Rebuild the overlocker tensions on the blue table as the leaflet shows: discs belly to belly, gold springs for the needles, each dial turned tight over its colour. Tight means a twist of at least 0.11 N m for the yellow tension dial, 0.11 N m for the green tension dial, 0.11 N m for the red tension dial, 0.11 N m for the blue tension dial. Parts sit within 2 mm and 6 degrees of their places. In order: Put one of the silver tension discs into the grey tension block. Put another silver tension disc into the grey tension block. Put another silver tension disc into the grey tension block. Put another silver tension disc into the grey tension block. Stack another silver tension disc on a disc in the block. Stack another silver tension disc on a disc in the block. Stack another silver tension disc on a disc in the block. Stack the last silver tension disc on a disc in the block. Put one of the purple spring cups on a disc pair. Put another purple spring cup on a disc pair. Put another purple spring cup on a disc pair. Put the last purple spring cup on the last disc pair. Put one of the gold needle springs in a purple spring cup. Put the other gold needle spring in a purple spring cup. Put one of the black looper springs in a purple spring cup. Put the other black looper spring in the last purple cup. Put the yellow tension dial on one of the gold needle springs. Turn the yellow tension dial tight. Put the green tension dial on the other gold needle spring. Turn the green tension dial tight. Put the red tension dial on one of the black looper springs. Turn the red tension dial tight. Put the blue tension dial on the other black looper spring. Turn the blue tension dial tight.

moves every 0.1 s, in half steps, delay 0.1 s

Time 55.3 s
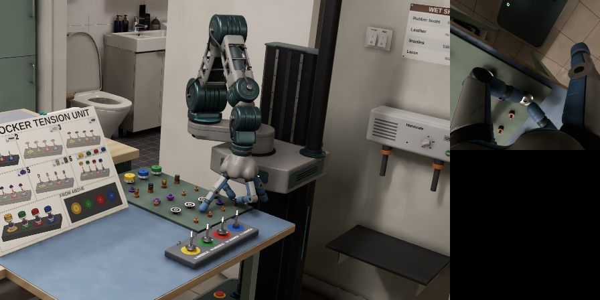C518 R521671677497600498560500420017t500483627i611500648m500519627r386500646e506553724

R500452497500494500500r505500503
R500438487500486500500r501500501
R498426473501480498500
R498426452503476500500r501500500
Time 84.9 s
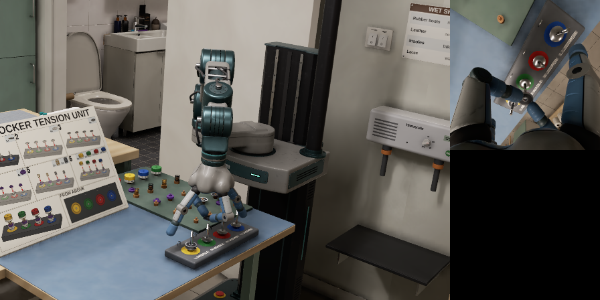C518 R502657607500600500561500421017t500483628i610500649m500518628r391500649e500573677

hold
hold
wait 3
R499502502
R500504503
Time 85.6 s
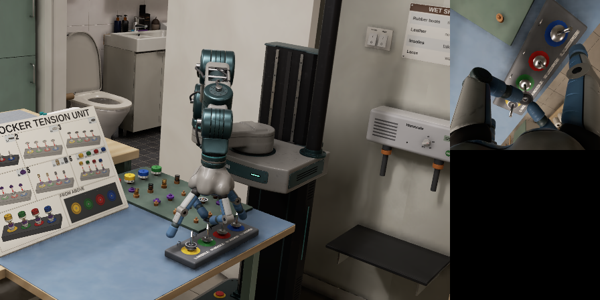C518 R502658607500600500561500421017t500483628i610500649m500518628r391500649e500573677

R500508503e498510503
R500508500
R499508502
R500508500
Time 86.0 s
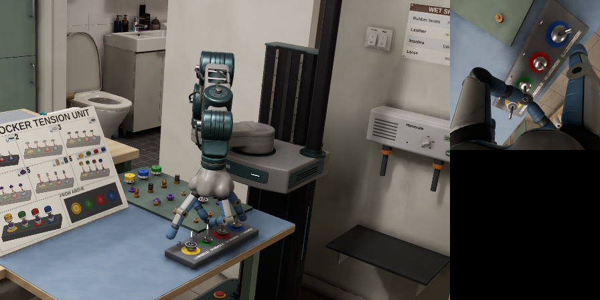C518 R502659608500600500561500421017t500483628i610500649m500518628r391500649e499574677

R500506500
hold
hold
hold
R500510500m500497498r499500500
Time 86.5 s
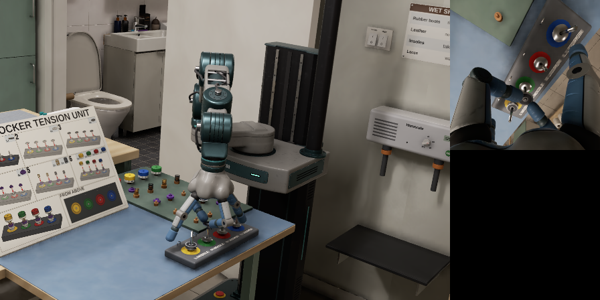C518 R502661608500600500561500421017t500483628i610500649m500518628r391500649e499575677

R500522500i502500499r497500499
R500530500t500502499i503500498m500498498r496500498
R500532500i504500497r496500497
R499530502i504500497r496500497
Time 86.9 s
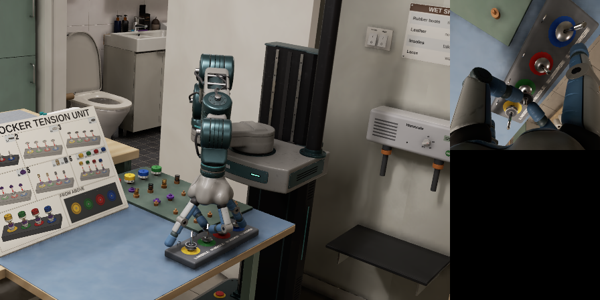C518 R502666608500600500561500421017t500483628i613500647m500519628r387500647e499577676

R500520500i504500497r496500497
R500510500i504500497m500498499r496500497
Rr497500497
Ri503500498r497500498
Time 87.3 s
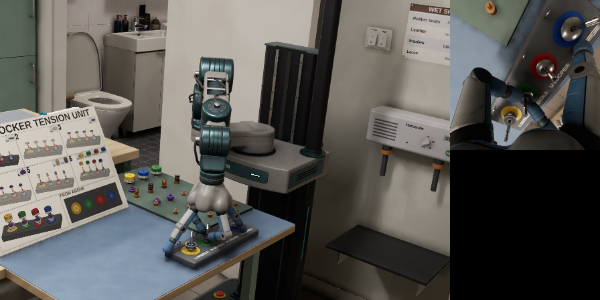C518 R502669608500600500561500421017t500483628i617500644m500519628r383500644e499578675

Rt500501499
Rr498500499
Rt500500499i501500499m500499498r499500499
Rt500495500i503500498m500503499r498500498
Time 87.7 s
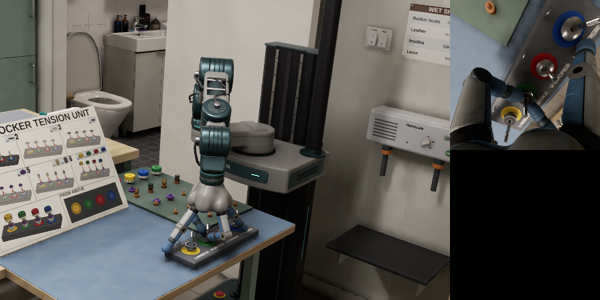C518 R502669608500600500561500421017t500483628i619500643m500519628r380500642e499578675

Rt500490500i504500496m500508499r496500496
Rt500489500i504500496m500509500r496500496
Rt500493500i503500497m500507500
hold
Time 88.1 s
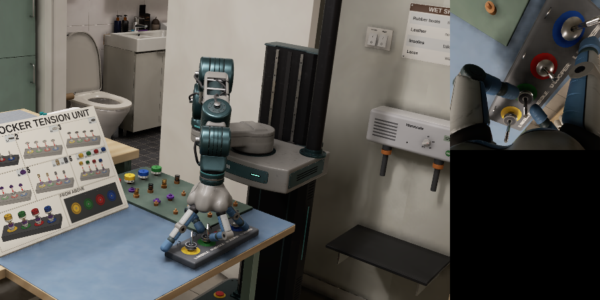C518 R502669608500600500561500421036t500472628i623500639m500527628r377500639e499578675

hold
hold
R500492500
R500480500
R502462501
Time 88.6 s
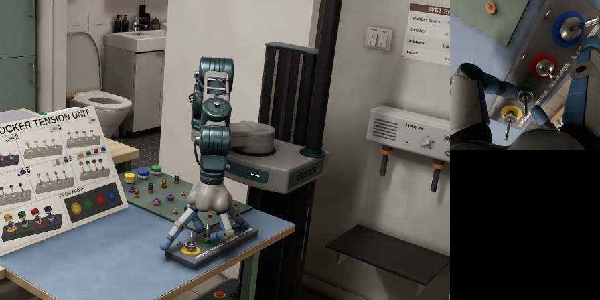C518 R502667608500600500561500421038t500472628i624500638m500528628r376500638e499577675

R502444501
R499434507
R498436522
R498448547
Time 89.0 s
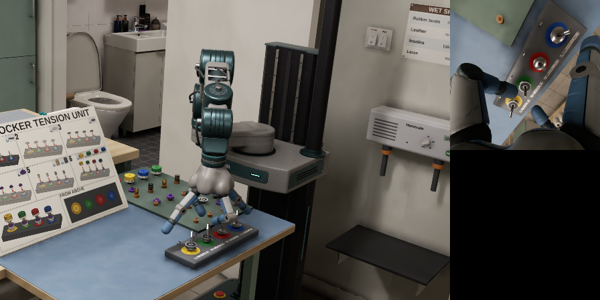C518 R502655610500600499561500421038t500472628i624500638m500528628r376500638e499571680

R496460576502502501500
R495474599
R494486610500502500500
R494494613
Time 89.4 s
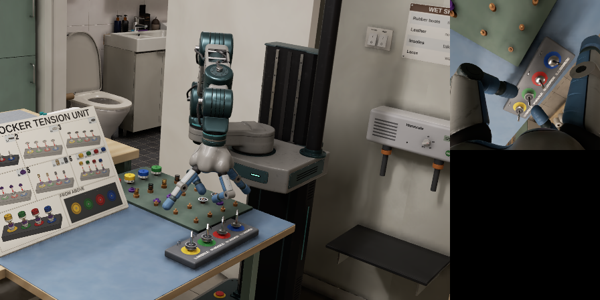C518 R500649628499600499560500420038t500472628i624500638m500528628r376500638e497561697

R496498614e490466599
R496500614503502500500
R494502616
R494506613503502500500
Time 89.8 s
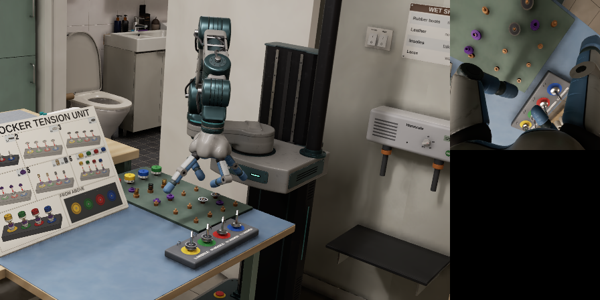C518 R499649652499600499559500420038t500472628i624500638m500528628r376500638e496553718

R495514612
R496526602500502500500
R497538584
R497546559
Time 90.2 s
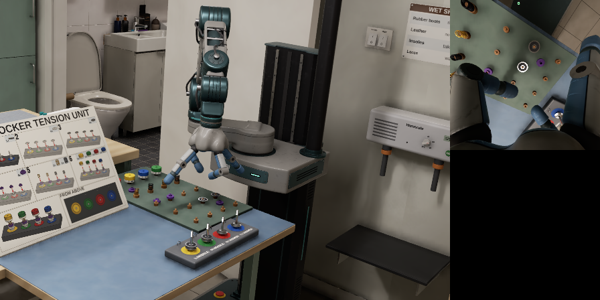C518 R498654673498600498558499419038t500472628i624500638m500528628r376500638e495549734

R498548532503502500500
R499542514
R501530506
R502520501
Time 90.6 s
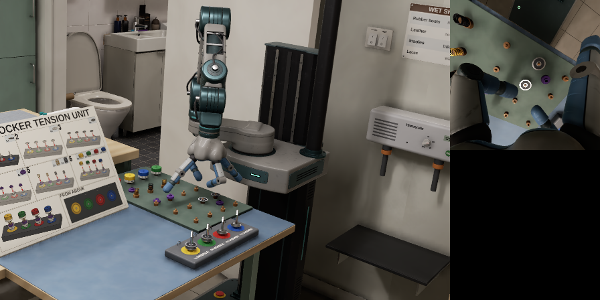C518 R497662677499600500558500418038t500472628i624500638m500528628r376500638e496550732

R501512498
R500506500
hold
hold
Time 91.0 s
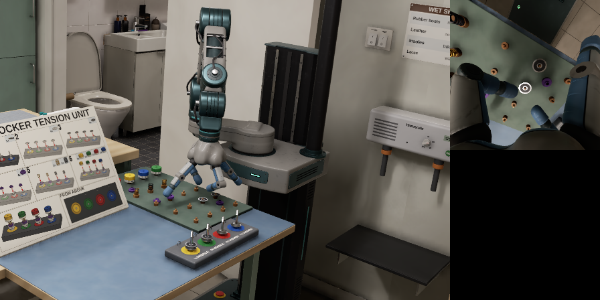C518 R497664677499600499558500418038t500472628i624500638m500528628r376500638e496551731

hold
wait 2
R498514499
R500526497
R501536498
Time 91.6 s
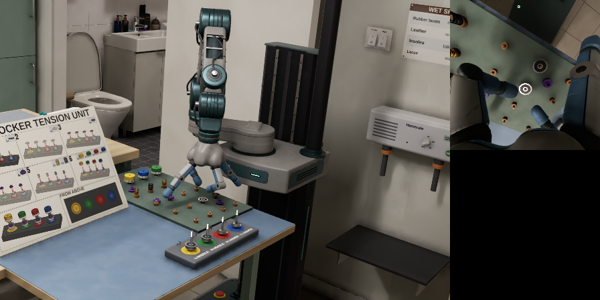C518 R497667677499600500558500418038t500472628i624500638m500528628r376500638e496551729

R500538500e504520483
R500532500e502516484
R500522500
R500512500
